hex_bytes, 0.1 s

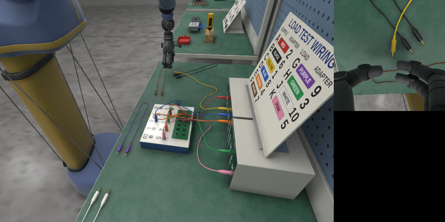R -8 570 1136, 0 100 0, -30 0 -95, 25, tips 0 -25 159, 15 23 160, -15 23 160. Base. Camera 1416, -3 65 76, 100 5 0

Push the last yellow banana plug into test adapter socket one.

8047F9883800800800D4E800800800800800800800800800800800800
